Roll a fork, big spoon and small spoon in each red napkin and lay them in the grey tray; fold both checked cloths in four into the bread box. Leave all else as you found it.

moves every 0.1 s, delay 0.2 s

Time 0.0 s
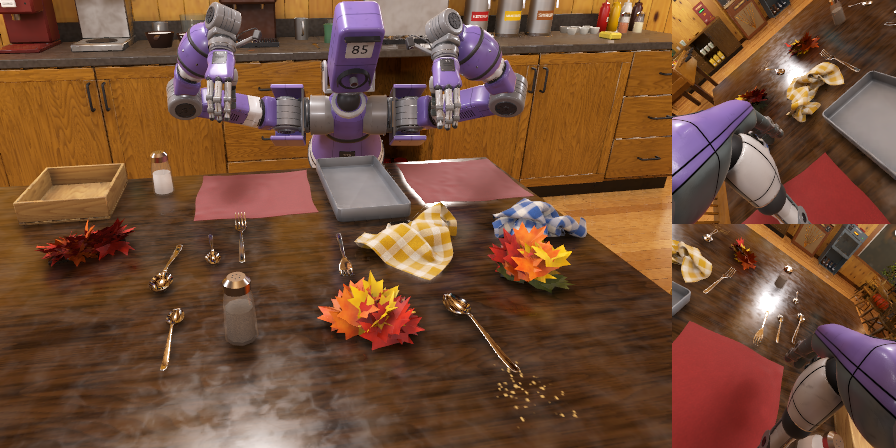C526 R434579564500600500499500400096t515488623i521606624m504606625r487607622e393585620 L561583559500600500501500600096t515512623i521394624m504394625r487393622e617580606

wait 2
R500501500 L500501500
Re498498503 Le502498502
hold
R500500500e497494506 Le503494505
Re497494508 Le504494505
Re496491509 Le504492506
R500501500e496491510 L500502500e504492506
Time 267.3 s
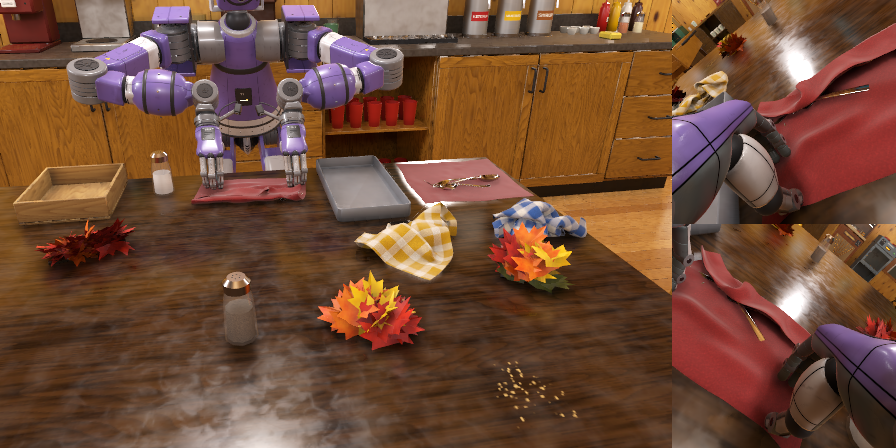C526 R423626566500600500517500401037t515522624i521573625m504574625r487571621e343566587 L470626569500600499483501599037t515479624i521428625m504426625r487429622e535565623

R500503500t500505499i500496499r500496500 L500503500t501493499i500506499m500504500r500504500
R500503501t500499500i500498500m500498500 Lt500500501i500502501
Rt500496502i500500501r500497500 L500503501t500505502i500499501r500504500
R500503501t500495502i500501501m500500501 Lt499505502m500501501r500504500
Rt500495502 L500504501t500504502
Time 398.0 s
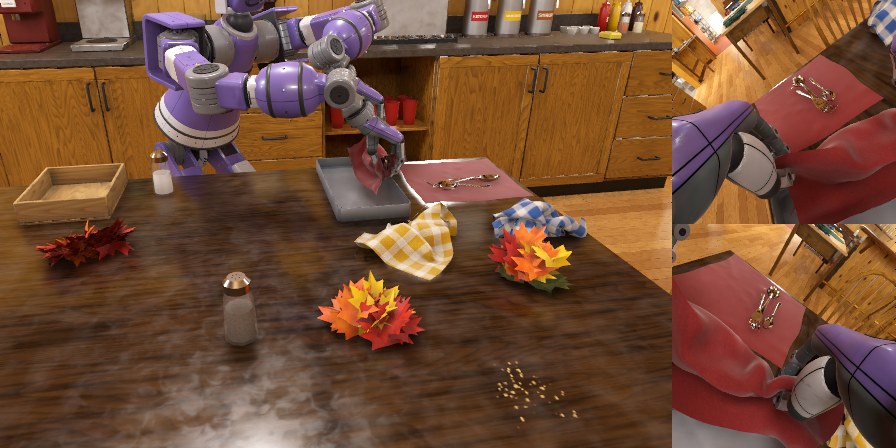C526 R526608534500600501599499517000t515543623i521557625m505557625r488553622e430562539 L520597578500600500401500484000t515457622i521443625m504442624r488439621e523532641

R497512500 L499513500
R496510499 L499512500
R494510499 L499512500
R494509499 L499512500
R494508499 L500512499
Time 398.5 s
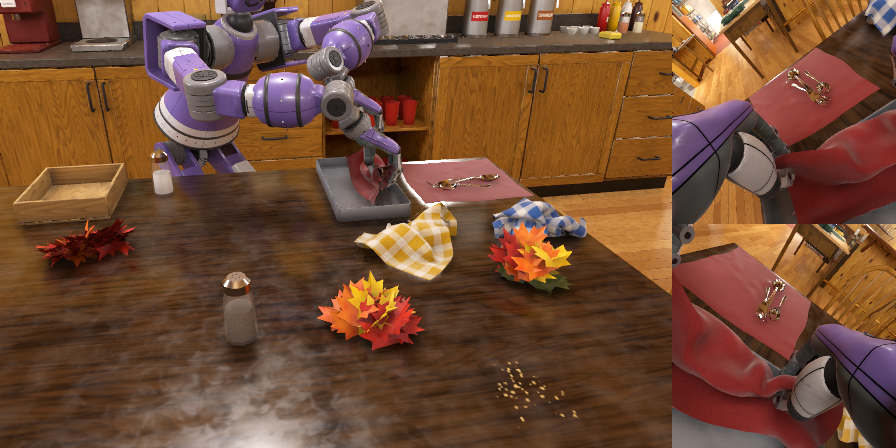C526 R525614535500600501599499517000t515543623i521557625m505557625r488553622e428565539 L519604577500600500401500484000t515457622i521443625m504442624r488439621e524536639

R493508500 L500513499
R493508500 L500512500
R493508499 L499513500
R493507499 L499512500e499505497
R494507499 L499511500e498503496
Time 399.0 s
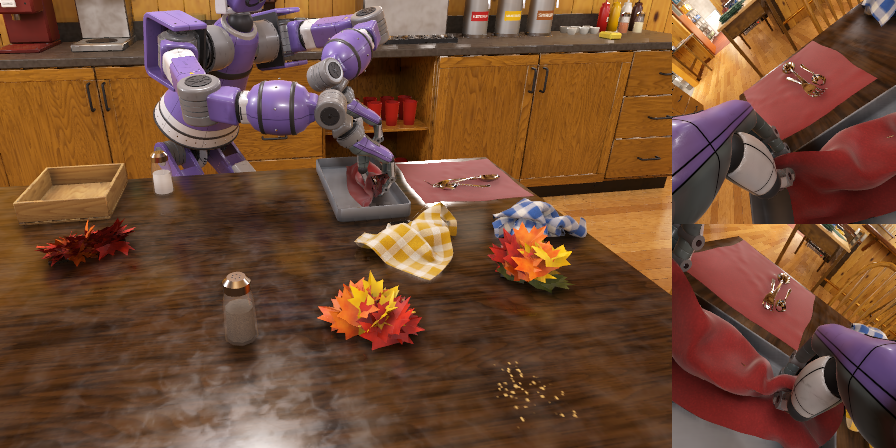C526 R521618534501600501599499517000t515543623i521557625m505557625r488553622e424568538 L519610577500600500401500484000t515457622i521443625m504443624r488439621e524540638

R495506500 L500509500
R496504500 L500507500
R497503500 L500504500
hold
L500501500
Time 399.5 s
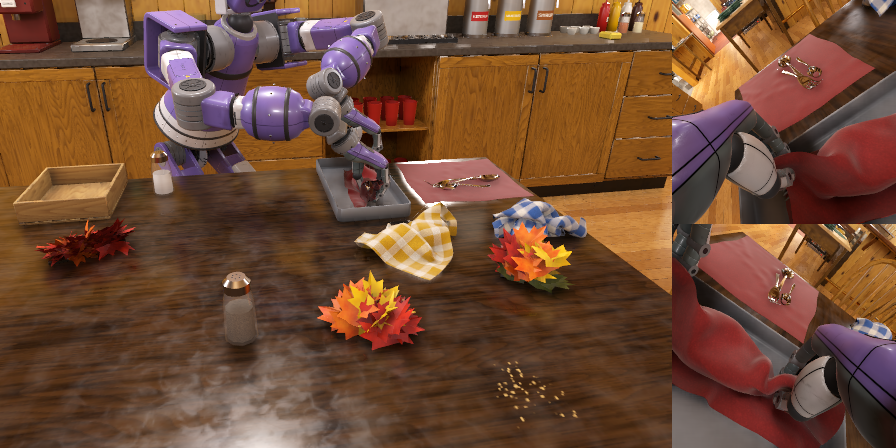C526 R518622534501600501599499517000t515543623i521557625m505557625r488553622e421570537 L518616577500600500401500484000t515457622i521443625m504443624r488439621e523542637

hold
hold
hold
hold
hold
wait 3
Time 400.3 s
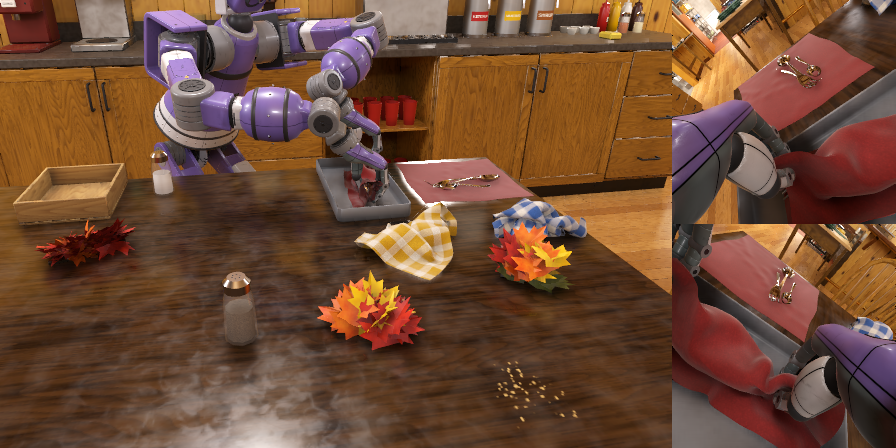C526 R518623534500600501599499517000t515543623i521557625m505557625r488553622e421570537 L518616577500600500401500484000t515457622i521443625m504443624r488439621e523543637

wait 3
R500501500e501497500 L500502500
R501501500 L500503500
R501501500 L500505500
R501502500t501505498 L500506500t501496499
Rt500496501i500502500m499506501r499508501 L500505500t500502501i500499500m500496501r500497500
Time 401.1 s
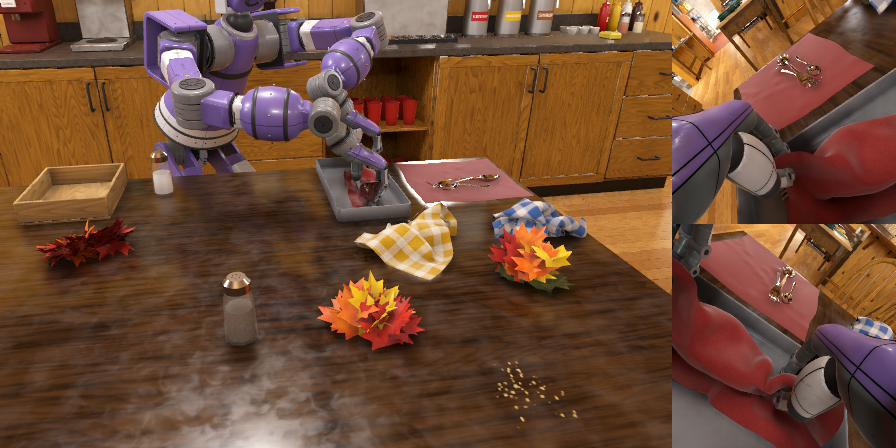C526 R518623534500600501599499517000t515543623i521557625m505557625r488553622e421569537 L518617577500600500401500484000t515457622i521443625m504443624r488439621e523543637

Rt500479502i500517501m499514501r499519501 Lt500514502i500490501m500489501r500491501
Rt500467502i500523501m500526501r500529500 Lt500522502i500484501m500486501r500487500
Rt500471501i500521500r501521499 Lt500520501i500485500m500487500
Ri500514499m500515499
Rr500507499 Li500497500r500498500
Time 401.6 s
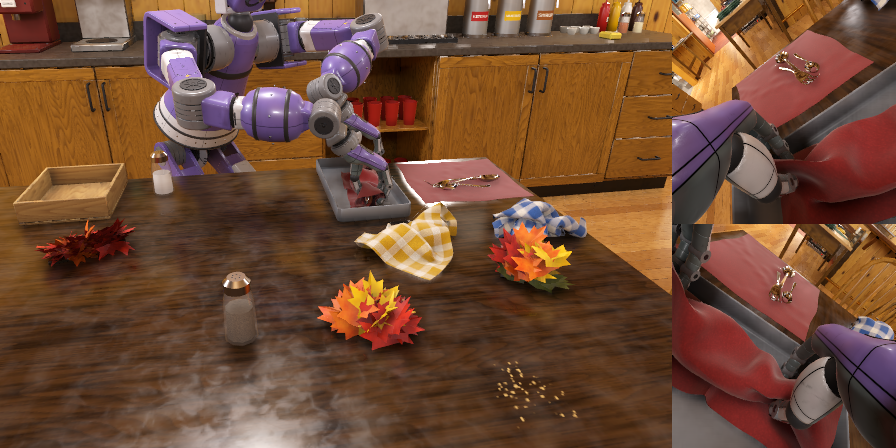C526 R518623534500600501599499517019t515532624i521566626m504566626r487566623e422569537 L518619577500600500401500484013t515464624i521438625m504436625r488433622e523544636

Rm500502500
Rr500503500
hold
hold
hold
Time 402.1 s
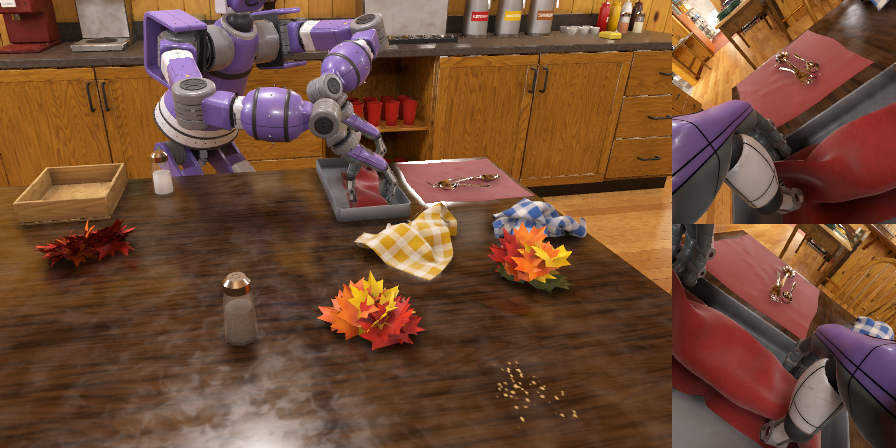C526 R518623534500600501599499517062t515508625i521585625m504585626r487586621e422569537 L518619577500600500401500484040t515480624i521426626m504425625r488425621e523544636

hold
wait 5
R501497500 L500498500
R501493501 L499495500
R501489501 L499491500
R500487501 L499489499
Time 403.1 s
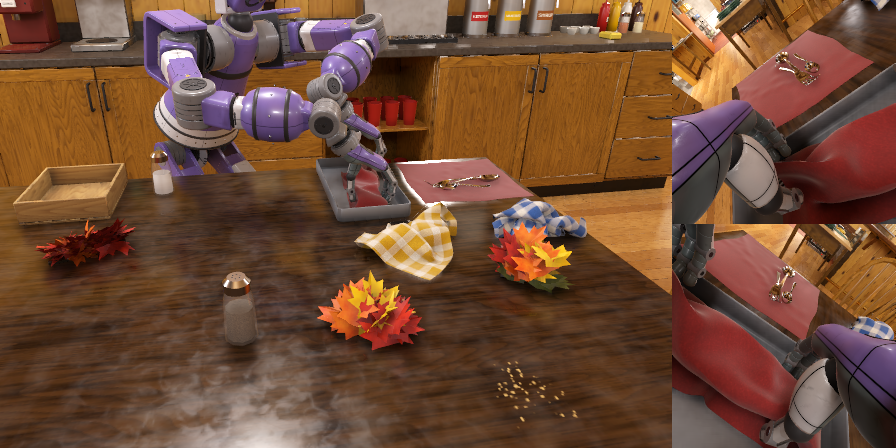C526 R518623534500600501599499517062t515508625i521585625m504585626r488586622e422569537 L518618577500600500401500484040t515480624i521426626m504425625r488425621e523544636

R500486501 L499488499
R501485501 L499489500
R501485501 L499489500
R501485501 L499488500
R501485501 L498488500
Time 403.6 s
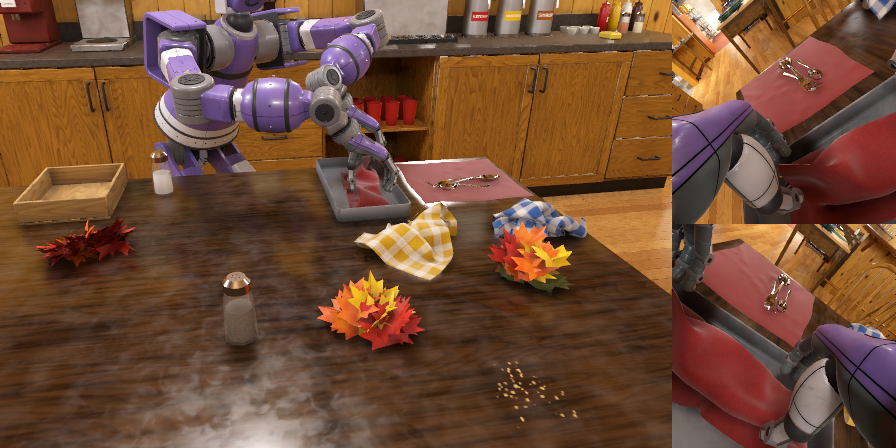C526 R519616534501600501599499517062t515508625i521585625m504585626r488586622e422566536 L518613577500600500401500484040t515480624i521426626m504425625r488425621e523541637

R500486501 L498489500
R500488501 L499491500
R500492501 L500493500
R501496501
hold
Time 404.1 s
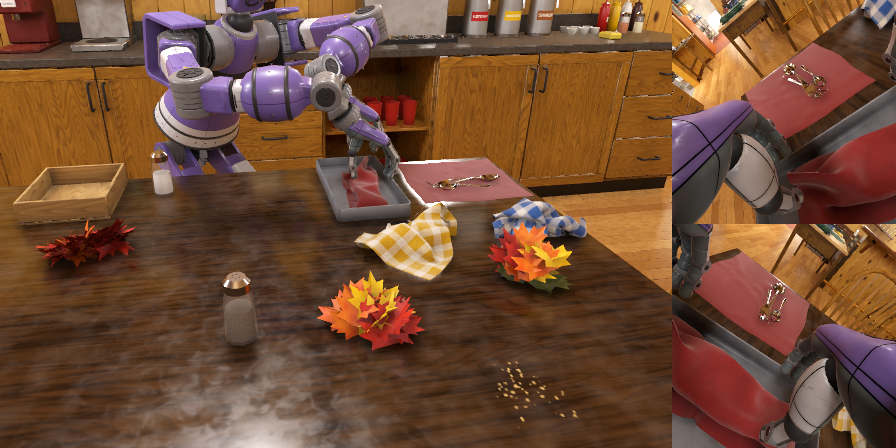C526 R519609535501600501599499517062t515508625i521585625m504585626r488586622e422563536 L517607577500600500401500484040t515480624i521426626m504425625r488425621e523538638

R500500500 L500500500
hold
Rt500502500i500497500m500497500r500497500 Lt500498500i500502500m500502500r500502500
R499501499500500499500t500508500i500491500m500491500r500492500 L498502499500500499500t500496500i500503500m500501500
R497503498501500497500t500512500i500488500m500488500r500488500 L497504499501500497500t500499500i500501500
R496504498501500497500i500495500m500495500r500494500 L496505498501500496500t500497500i500502500e495499492
R496504498501500497500t500503500i500495500m500495500r500495500e490501497 L496504498500500496500t500501500i500499500m500501500e494498492
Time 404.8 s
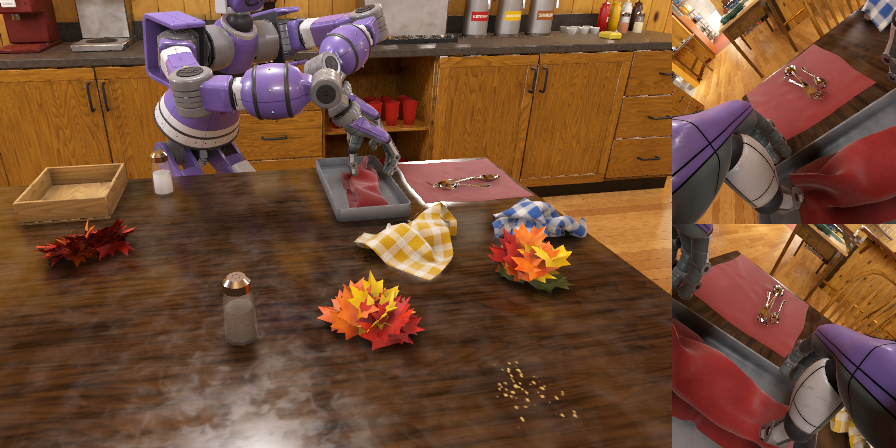C526 R519607535501600501599499517059t515509625i521583625m504584626r488584622e422563536 L517606577500600500401500484038t515480624i521427626m504426625r488426621e523538638

R496503499500500496500i501500500m500499500 L496504499500500497500
R496503498500500496500t500502499i500497500m500497499 L496504499501500497500i500499500
R496504498501500496500t500503500m500499500r500499500 L495505499501499496500
R496504498501500497500t500504500m500498500 L495505499500499496500
R496504498500500497500t499500500m500499500 L495505499500500496500
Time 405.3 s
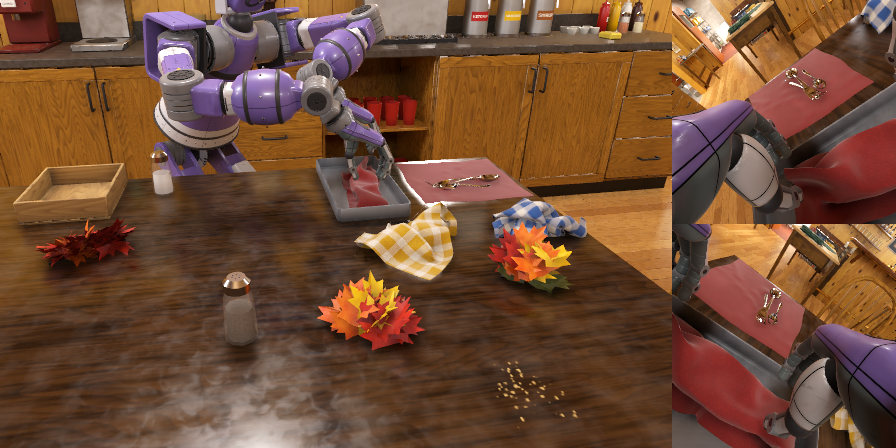C526 R517609534508600502598492517040t515519625i521574625m504573625r488574622e417564534 L515609576507600501402507484036t515478624i521427626m504427625r488427621e520538634

R496504498500500497500 L496504499501500497500
R496504498501500497500t500499500m500501500 L496504498501500497500
R496504498501500497500m500501500 L497505498501500497500
R497505499500500497500 L496506499500500497500
R498505499500500497500 L497505500500500498500
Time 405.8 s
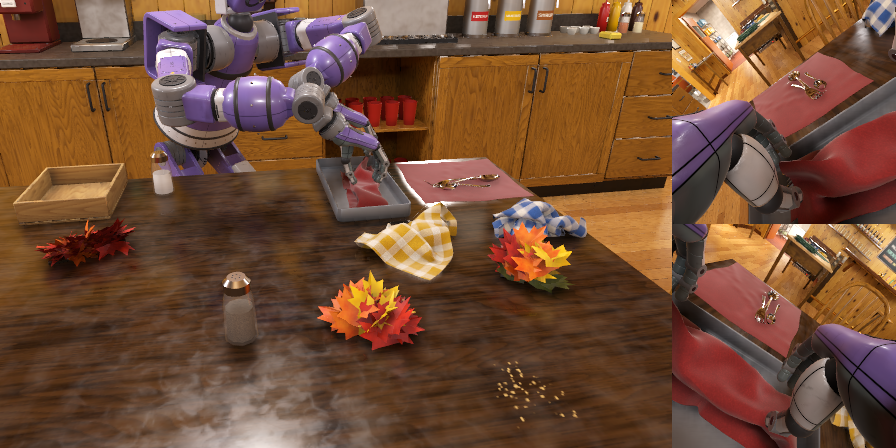C526 R515611533513599503598486516036t515521624i521572625m504572625r488573622e412567534 L513611576513599502402514483036t515479624i521427626m504428625r488427621e518540630

R499505499 L499506500
R499506500 L500506500
R500506500 L500506500500500499500
R500506500 L500506500
R500506500 L500506500
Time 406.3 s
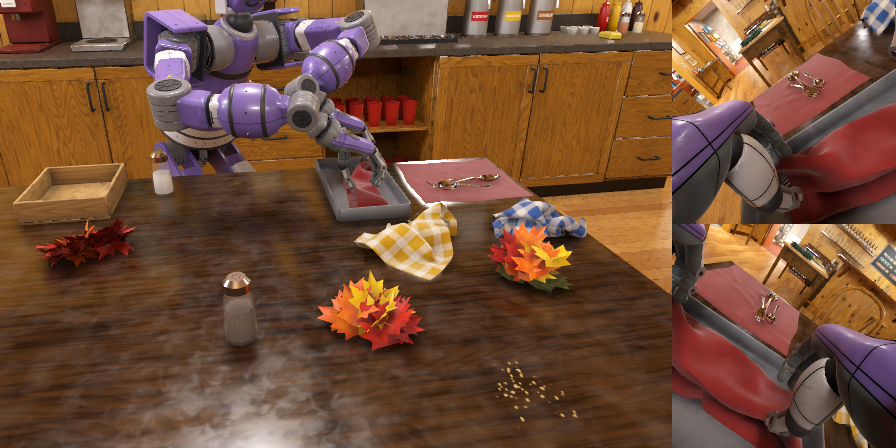C526 R514614533517598503597483516036t515521624i521572625m504573625r488573622e410569534 L512614575516599503403517483036t515479624i521427626m504428625r488427621e516542628

R500506500 L500506500
R500506500 L500506500
R500506500 L500506500
R500506500 L500506500
R500506500 L500506500
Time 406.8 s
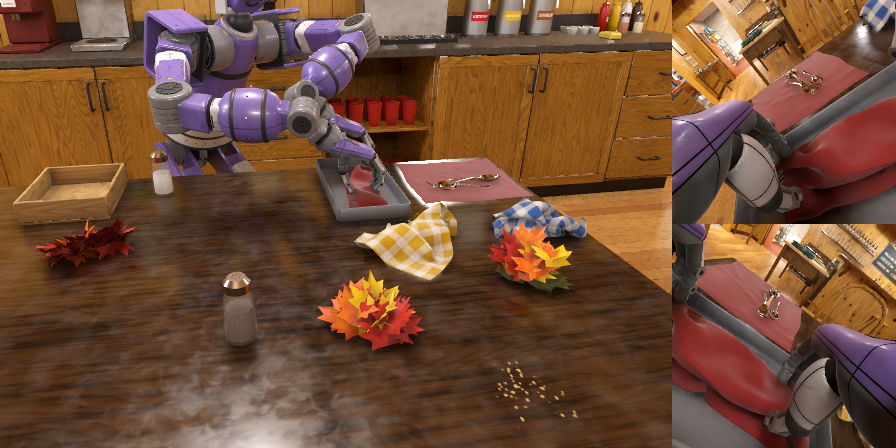C526 R514617533517599503597483517036t515521624i521572625m504573625r488573622e410571534 L512617575517598503403518483036t515479624i521427626m504428625r488427621e516544627

R500506500 L500506500
R500506500 L500506500
R500506500 L500506500
R500506500 L500506500
R500504500 L500504500
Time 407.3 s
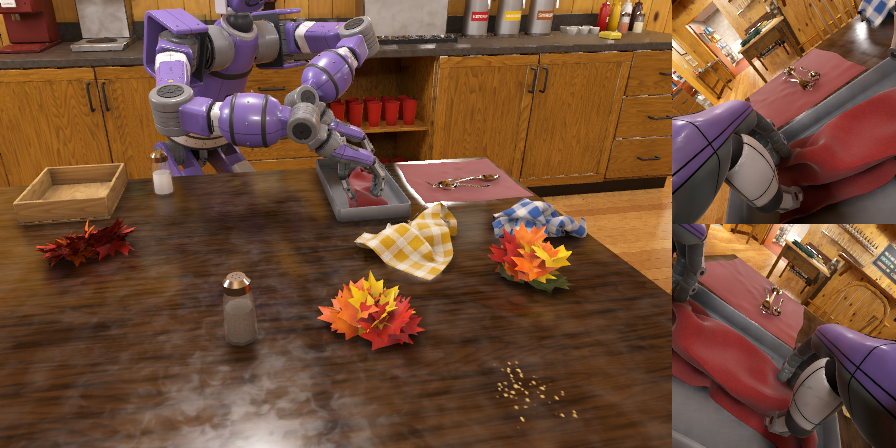C526 R514620533517599503597483517036t515521624i521572625m504573625r488573622e410572534 L512620575517598503403518483036t515479624i521427626m504428625r488427621e516546627

R500498500 L500500500m500500501
Li500501500
hold
hold
hold
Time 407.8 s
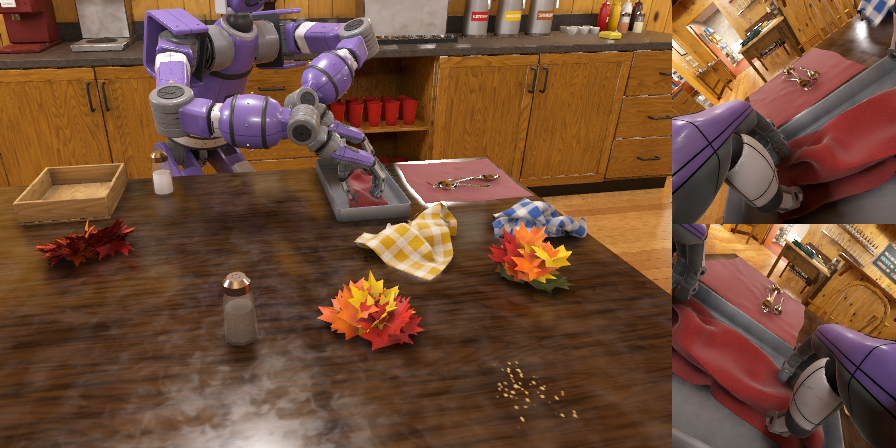C526 R514621533517598503597483516036t515521624i521572625m504573625r488573622e410573535 L512621575518598503403518483036t515479624i521427625m504428625r488427621e516547627

hold
hold
R500501499
R500502499
R500503500
R500503500
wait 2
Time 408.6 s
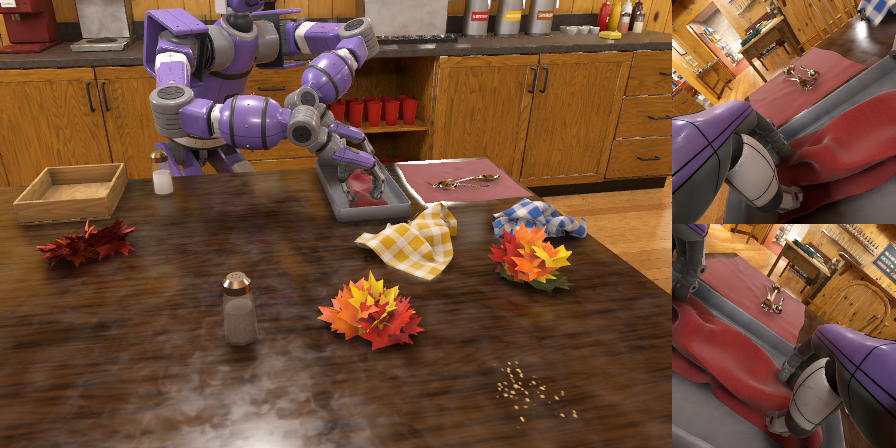C526 R514622533517599503597483516036t515521624i521572625m504573625r488573622e410573535 L512621575518598503403518483036t515479624i521428626m504428625r488427621e516547627

R500501500500499500500
hold
Ri501501500 Li499501499
hold
hold
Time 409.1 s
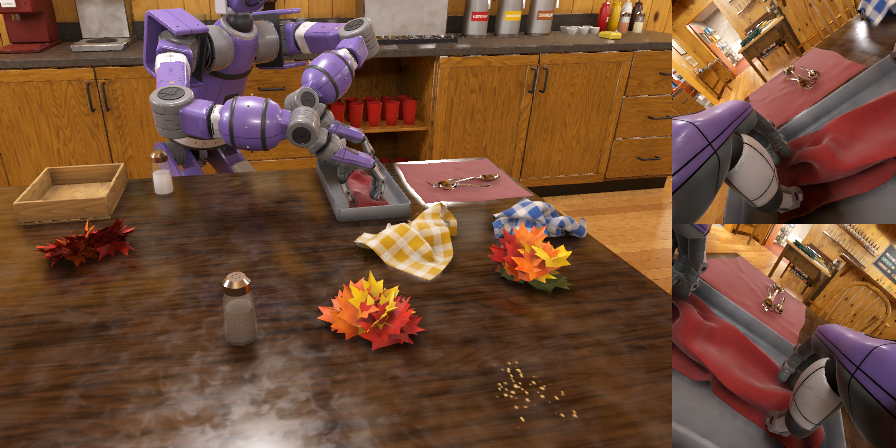C526 R514622532517598503597483517036t515521624i521572625m504573625r488573622e410573535 L512621575518598503403518483036t515479624i521428625m504428625r488427621e516547627

Ri500500501 Li500501500
Rt500501500i500501501 Li500499500
R501500500t500502500i499500500r500495500 Lr500504500
Rt500509499i500495499m500497500r500494500 Lt500495499i500501500m500502499r500505500
R502501500t501515497i500491498m500495499 L501500500t500498500i501501501m500503500r500502500
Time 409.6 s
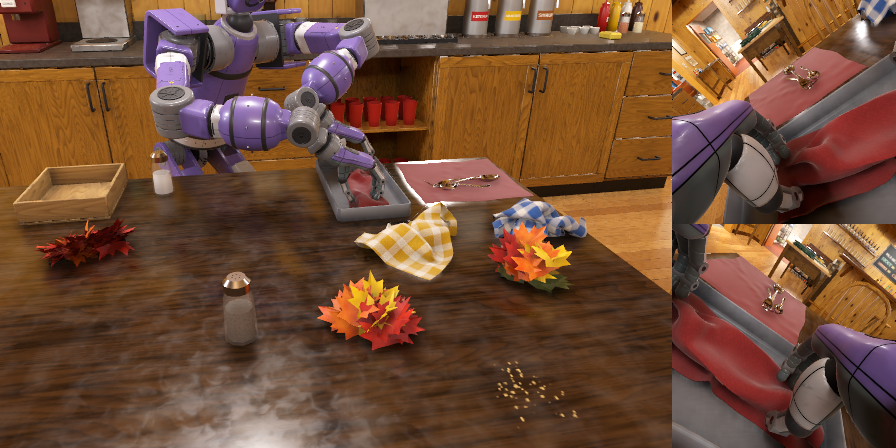C526 R514622533517598503597483517036t515521624i521573626m504573625r488573622e410573535 L512621575517598503403518483036t515479624i520428625m504428625r488427621e516547627

R502500500t501517496i500490498m500494499r500497500 L502500500t500496500i501503500m500504500r500501500
Rt501513496i500492498m500494498r500497500 L502500500t500498501i500504501m500504501r500502500
R502499500t500508498i500495499m500495499r500496500 L502500500t500497500i500505500m500504500r500503500
R502500501t500505499i500496500m500496500r500496500 Lt500497500i500504500m500504500r500504500
R502500501 L501501500m500501500r500505500
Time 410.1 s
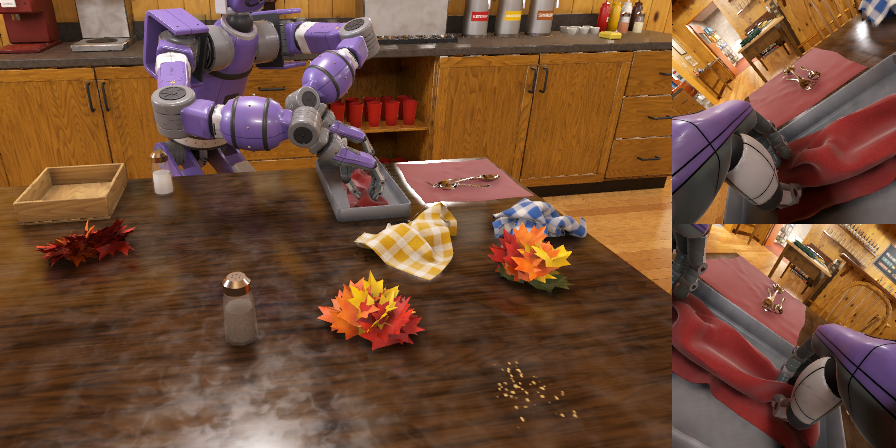C526 R515622533517599503597483517009t516540620i521562623m504565624r488566622e411573535 L513621575517598503403518483028t515475624i521431626m504432625r488432621e516547627

Rt500503500i500496500m500497500r500497500 L502500500t500491498i500505499m500502499
R502500500t500504499i500496499m500497499r500497500 Lt501485496i500508498m500504499r500503500
Ri500496499m500496499r500496500 L502500500t501485496i499509498m500505499r500502500
R502500500t500504499i500496499 Lt501490497r500502500
Rm500497500r500498500 L502500501t500494499i500505499m500503500r500503500
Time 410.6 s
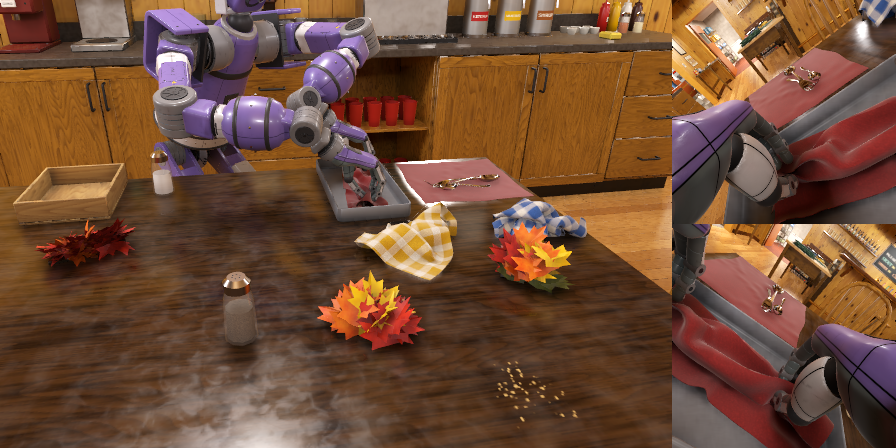C526 R516622533517598503597483517001t516543620i521558624m504561624r488561622e412573535 L514621575517598503403518483010t516463622i521439624m504437624r488438621e516546627

R501500500t500505499i499496499r500498500 Lt500496499i500504499m500503500r500503500
R501500500t501506498i499495498m500497499 L502500500t500496499i500504499m500503499r500503500
R502500500m500496499r500498500 Lt500495499i500505499m500503500r500503500
R502500500t501506498 L502500500
R502500501 L502500501t500494498i500506498m500503499r500502500
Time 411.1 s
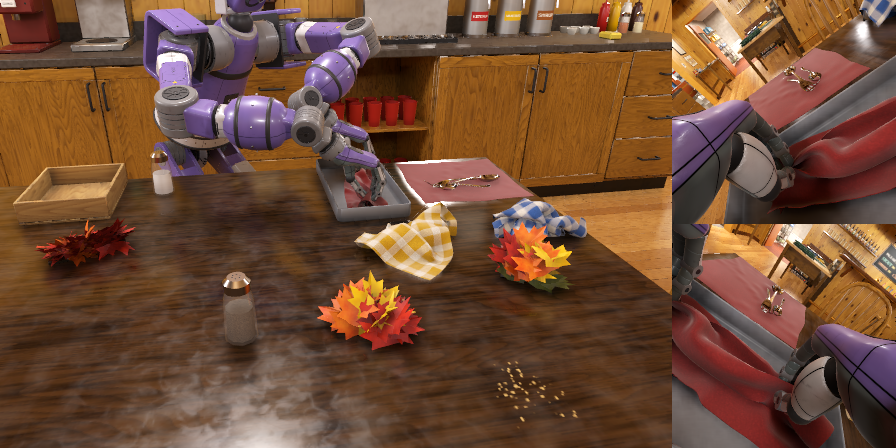C526 R517622533517598503597483517000t516544621i520558624m504559624r488557622e412573535 L514620576517598503403518483000t516457621i521442624m504441624r488442621e517546628

Ri500494498 Lt500493498i500507498m500504499r500502500
Lr500502500
Rt501507498i500493498
Rr500499500 Lt500492497i499508498m501504499r500502500
Rm500497499
Rm500496499
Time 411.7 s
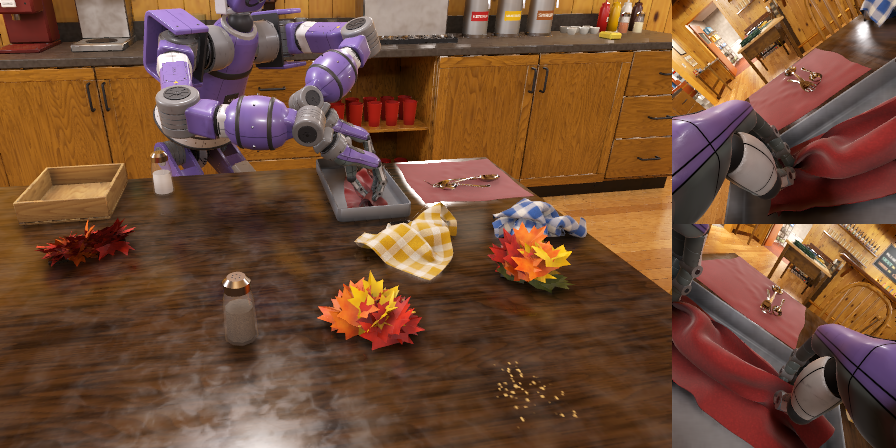C526 R517622533517598503597483517000t516544621i521559624m504558624r488556622e413573535 L515620576517598503403518483000t517457622i521442625m504443624r488445621e517546628

Rt501508497i500492498r500499500 Lt500491497i500509497m500504499r500501500
hold
Rr500499500 Lr500501500
Lt500490496m500505498r500501500
Ri499492497m500496498r500499500
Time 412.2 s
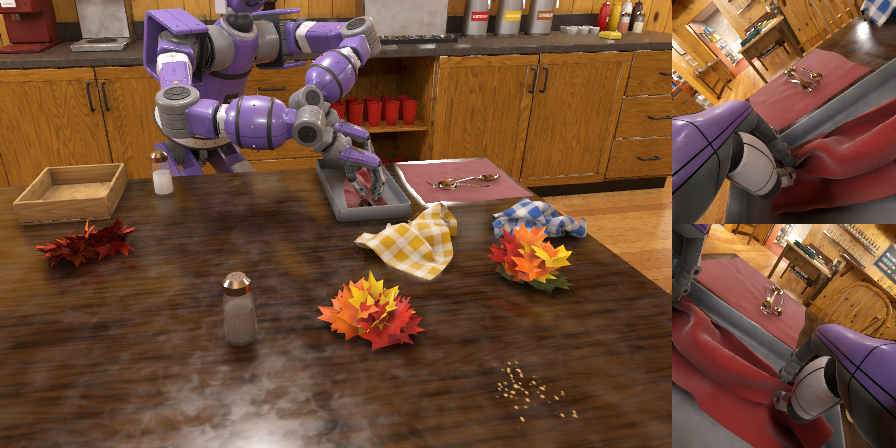C526 R517622533517598503597483517000t516543622i521558625m504558625r488555622e413573535 L515620576517598503403518483000t517457622i521443625m504444625r488447621e517546628

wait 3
R501498500 L501499500
R502496500 L502497500
R504493500 L503494501
R505491500500501500500 L503493501
R505490500 L504492501
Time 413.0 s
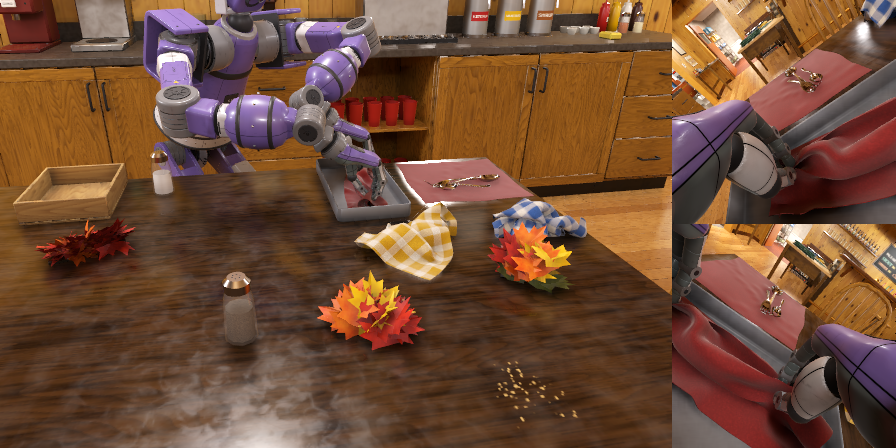C526 R518621533517599503597483517000t516543622i521558625m504558624r488554622e413573535 L515620576517598503403518483000t517457622i522443625m504444625r488448621e517546628

R505491500 L504492501500500501500
R507493500500500502500 L505493501500500503500i499509497
R509494501499500505500 L506495502499500505500t500490496r500501500
R510495502499500506500 L507497502499499506500
R511496502499500507500 L507498502499500507500
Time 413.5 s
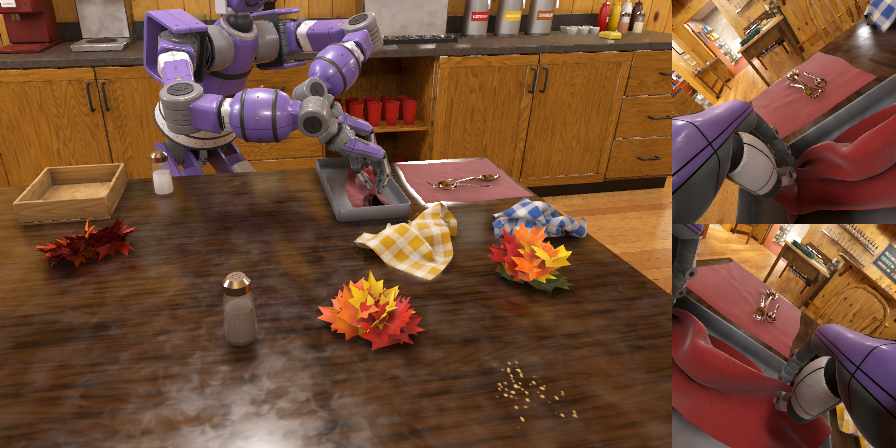C526 R520617533516599503597484516000t516543622i521558625m504558624r488554622e417571536 L517616576515599503403516483000t517457622i522443625m504446624r488448621e519543631

R511497501499500508500 L507498501499500508500i499510496
R511497502498500507500 L507498501498500507500
R511498502498500505500 L507500501499500506500
R510501502499500503500 L506502501
R509502502 L505503501
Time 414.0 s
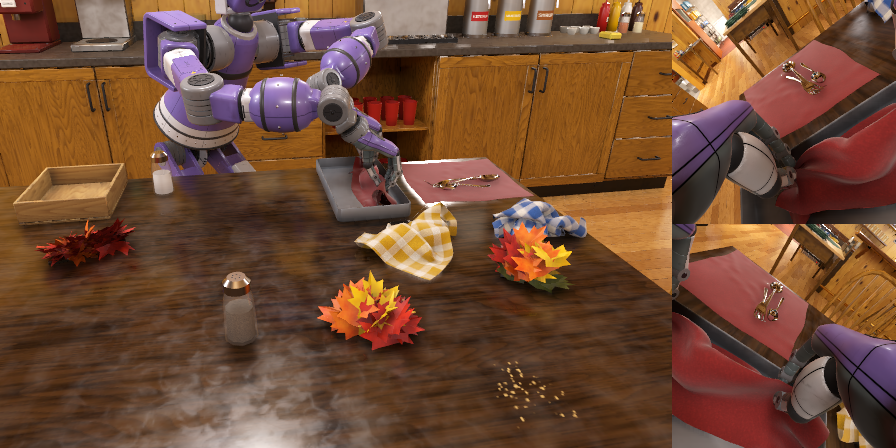C526 R525615534503600501599496517000t516543622i521558625m504558624r488554622e428567539 L520614577503600501402503483000t517457622i521444625m504447624r488449621e523543637

R509504502 L505504501
R508503501 L504504501
R506503501 L503503501
hold
L501500500
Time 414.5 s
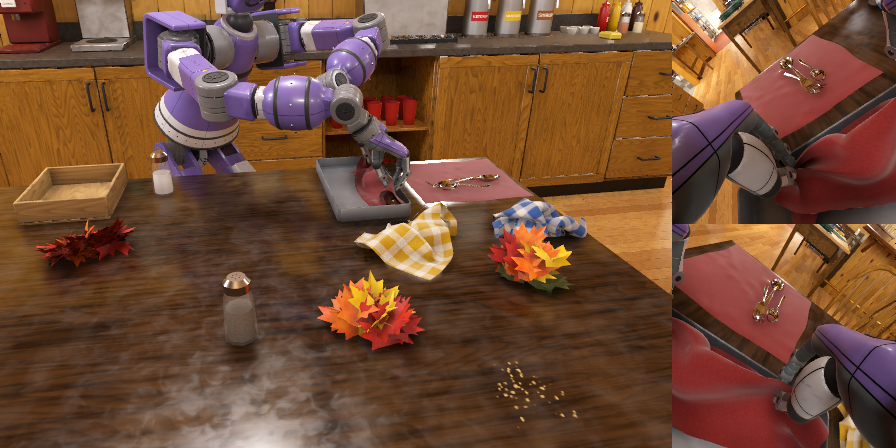C526 R530616535501600500599499517000t516543622i521558625m504558624r488554622e434566542 L523616577500600501401500483000t517457622i521444625m504447624r488449621e525544639

hold
hold
hold
L501498500
R500500500500500501500 L502496500e500495501
L504493500e501494503
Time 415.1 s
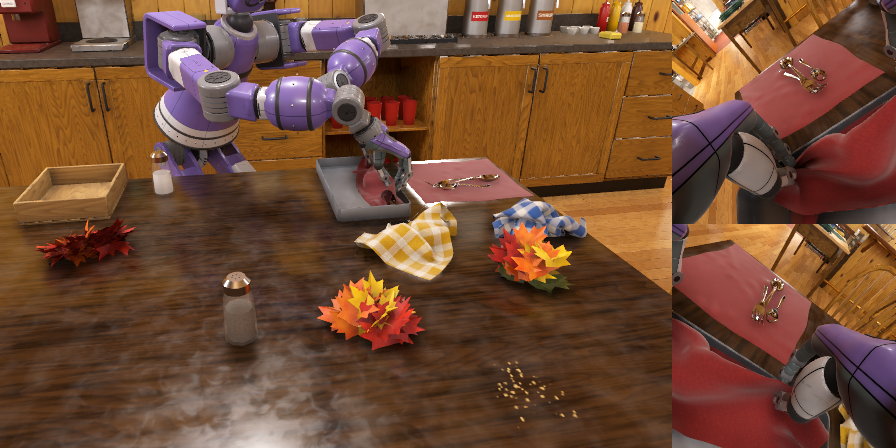C526 R531616535501600500599499517000t516543622i521558625m504558624r488554622e435567543 L524616578500600501401500483000t517457622i521444625m504447624r488449621e525544639

L505491500500500501500e501494503
L506491500e501494503
L506491500
L506491501
L506490500
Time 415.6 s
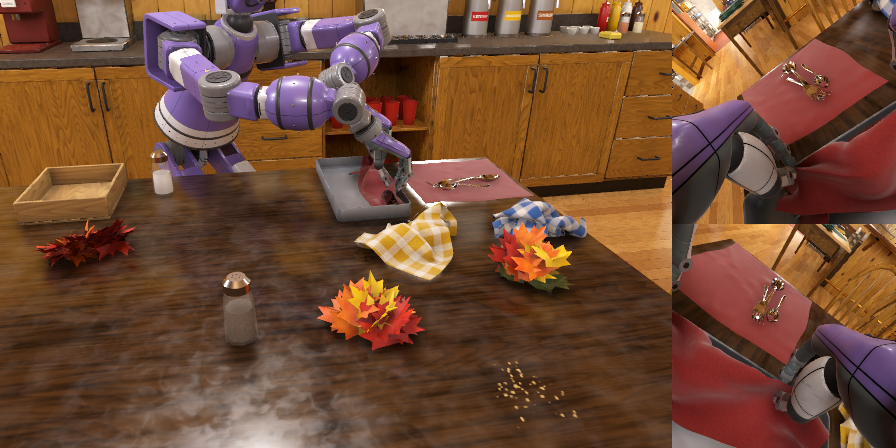C526 R531616535500600500599500517000t516543622i521558625m504558624r488554622e435566543 L526612578499600501401500483000t517457622i521444625m504447624r488449621e525541640

L505490500
L505490500
L506490500
L506491500
L504493500
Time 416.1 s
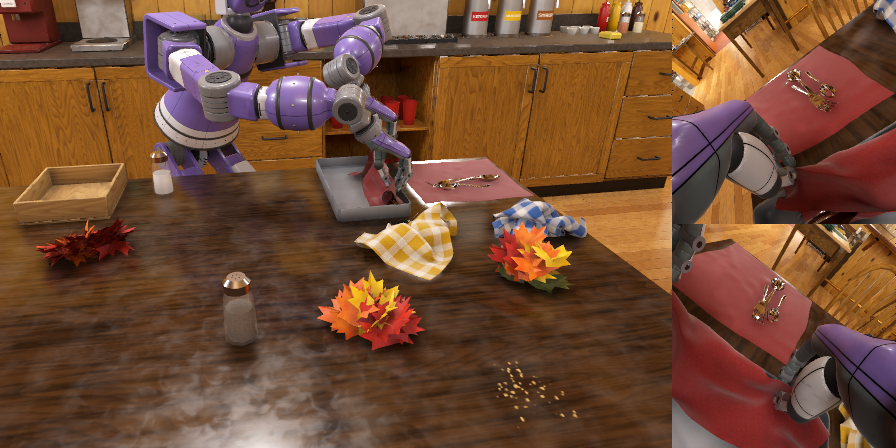C526 R531616535500600500599500517000t516543622i521558625m504558624r488554622e435567543 L528608578500600500402500483000t517457622i521444625m504447624r488449621e526539642

L503495500
hold
hold
hold
hold
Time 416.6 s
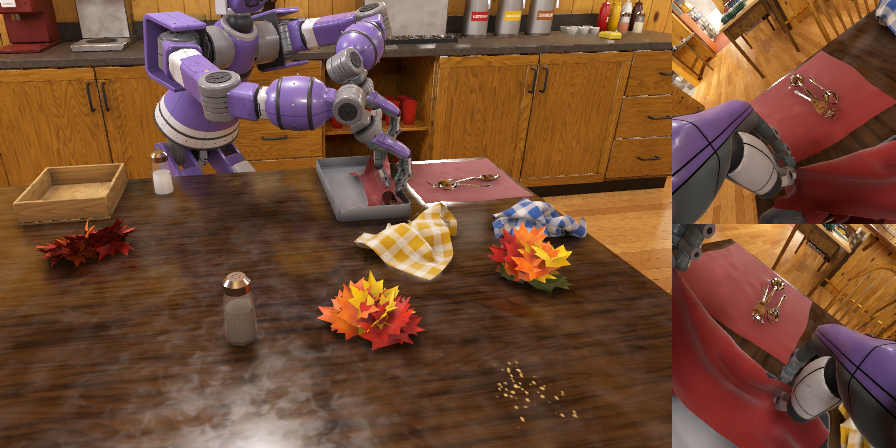C526 R531616535500600500599500517000t516543622i521558625m504558624r488554622e435567543 L531604578499600501402500483000t517457622i521444625m504447624r488449621e526537643

hold
Rt501507498i500494498m501498499r500501500
Rt500497500i500501499m500503500r500507500
Rt499485502i500508500m500509500r500514500
Rt499481503i500511501m500511501r500511500
Rt499484502i500510501r500509500
Rt500493501
Rr500503500
hold
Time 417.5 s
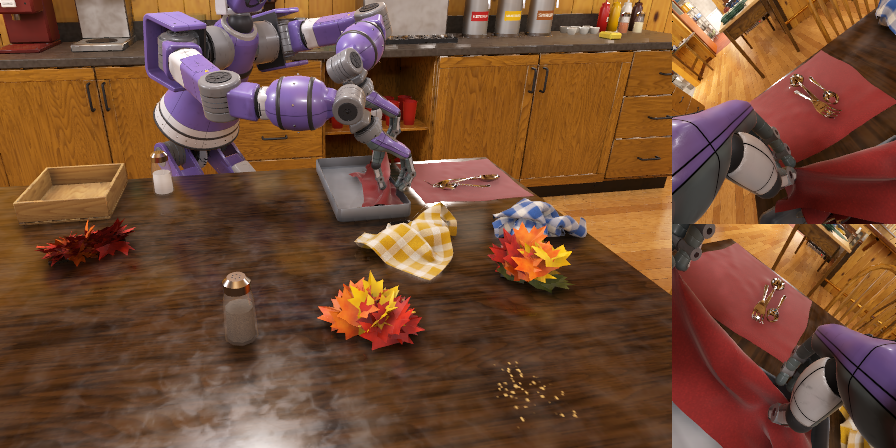C526 R531616535500600500599500517027t515526624i521568625m504568625r488567622e435567543 L531604578499600501402500483000t517457622i521444625m504447624r488449621e526537643

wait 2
R499500502
R497501503
R496501504
R497501504e495498498
Re497496499
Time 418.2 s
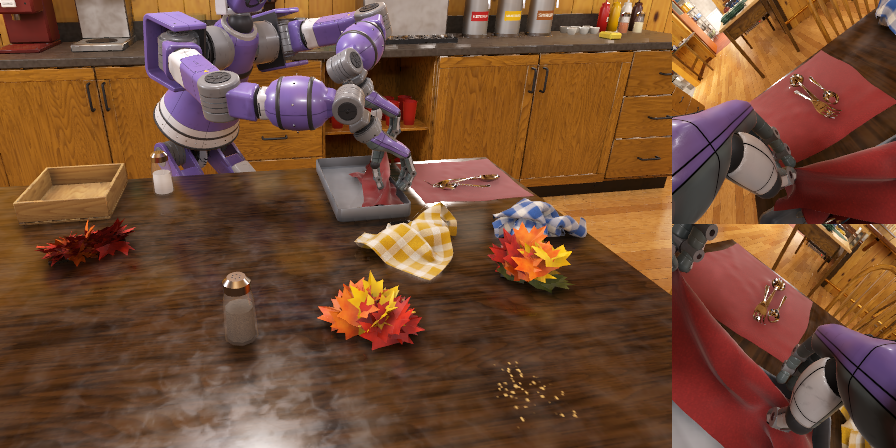C526 R530616536500600500599500517030t515525625i521569625m504569625r488570622e435567542 L531604578499600501402500483000t517457622i521444625m504447624r488449621e526537643

hold
hold
hold
Rt500503500i500498500m500497500r500497500
Rt500504499i500499500m500499499
R500500500t501510498i500497499m500497499r500497500
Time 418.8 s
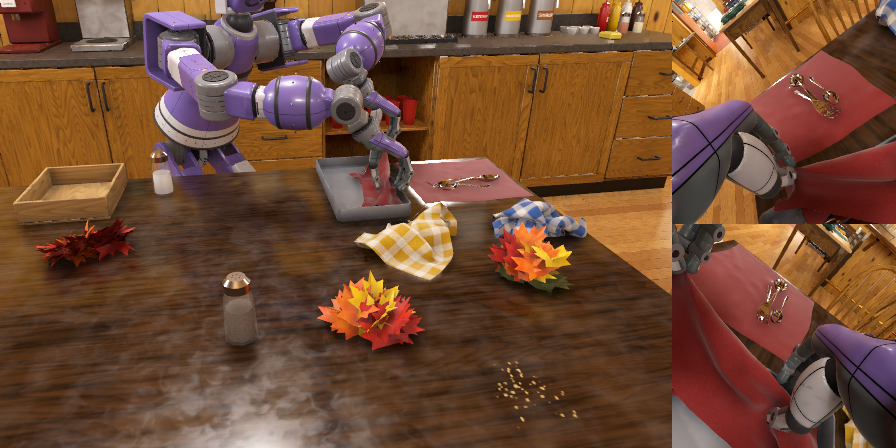C526 R530617537500600500599500517030t515525625i521569625m504569625r488570622e433566542 L531604578499600501402500483000t517457622i521444625m504447624r488449621e526537643

Rt500501500i500498500m500498500
Rt500504499i500498500
Rt500508498i500496500m500497500r500496500
Rt500500501i500498500m500497500r500497500
Rt500499501i500501500m500499500r500495500
